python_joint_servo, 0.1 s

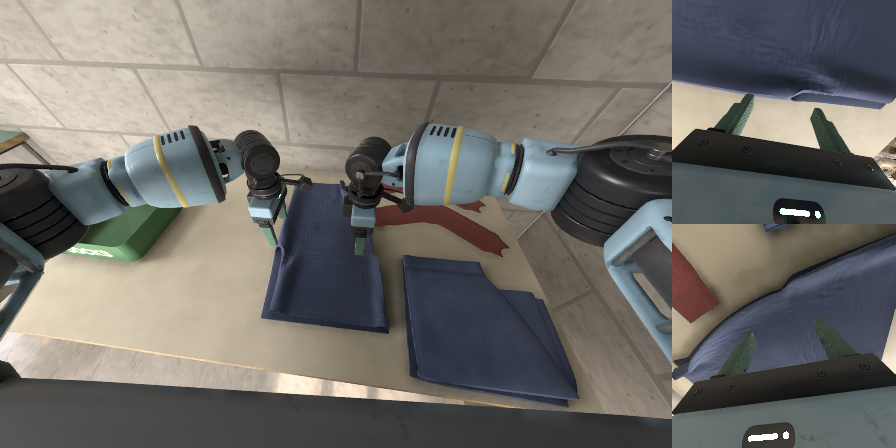R joints 119 13 -105 81 -84 77 -19, 538 -39 80, -1 0 -100, -100 8 1, 82. L joints 110 33 -92 88 86 -85 -39, 555 172 80, 0 0 -100, -100 7 0, 80. Torso joints 414. Base. Head 3 49. Camera 188 4 518, 66 3 -75, 5 -100 0
right.servo_j([2.074, 0.234, -1.824, 1.406, -1.470, 1.350, -0.336])
right.gripper.move(0.082)
left.servo_j([1.928, 0.571, -1.604, 1.531, 1.496, -1.484, -0.673])
left.gripper.move(0.080)
torso.move(0.414)
base.move(0.000, 0.000, 0.000)
head.move(0.051, 0.849)

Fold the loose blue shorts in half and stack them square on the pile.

right.servo_j([2.060, 0.211, -1.823, 1.345, -1.472, 1.348, -0.372])
left.servo_j([1.919, 0.541, -1.602, 1.469, 1.489, -1.476, -0.704])
head.move(0.049, 0.849)
